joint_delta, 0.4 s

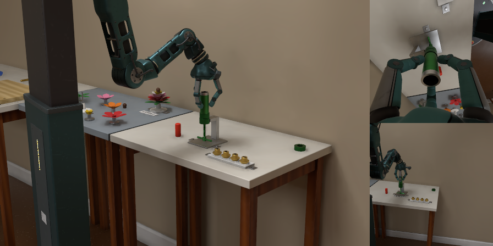R joints -11 6 111 -26 -87 -142, 450 22 156, -1 0 -100, -84 54 1, 31, tips 0 -25 152, 21 12 153, -20 12 153. Torso joints 801. Base. Camera -654 -1651 663, 50 82 -28, 85 -52 -1

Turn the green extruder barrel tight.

R531480525610562335480t500514495i484490492m517490491 B500500500
